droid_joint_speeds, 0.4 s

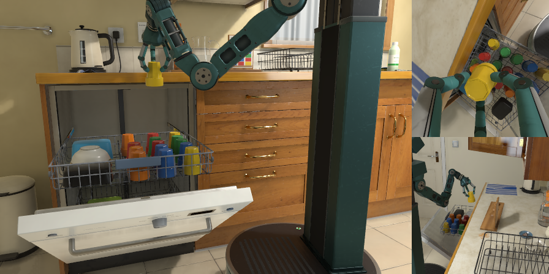R joints 11 43 111 -60 -104 -155, 505 -238 931, 7 -41 -91, -16 90 -42, 46, tips 0 -32 152, 26 15 152, -28 16 152. Torso joints 485. Base. Camera 440 983 890, -10 -98 -19, -99 11 -1

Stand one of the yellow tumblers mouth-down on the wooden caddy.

[0.25, 0.36, 0.09, -0.37, -0.11, -0.35, 0.79, 0.000, 0.000, 0.000, 0.000, 0.000, 0.000, 0.000, 0.000, 0.000, 0.000, 0.000, 0.000, 0.000]
